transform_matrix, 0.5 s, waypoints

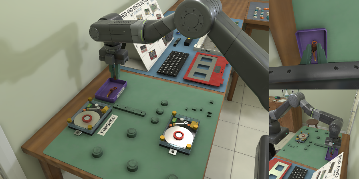R 765 -160 69, 0 0 -100, -100 -4 0, 12. Base. Camera 320 574 616, 35 -73 -59, -91 -42 -2
matrix: 0.045 -0.999 -0.003 0.765 -0.999 -0.045 0.003 -0.160 -0.003 0.003 -1.000 0.069; gripper: 0.012
base: 0.000 0.000 0.000

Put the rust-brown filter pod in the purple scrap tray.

matrix: 0.031 -1.000 0.001 0.771 -0.999 -0.031 0.005 -0.175 -0.005 -0.002 -1.000 0.054; gripper: 0.000
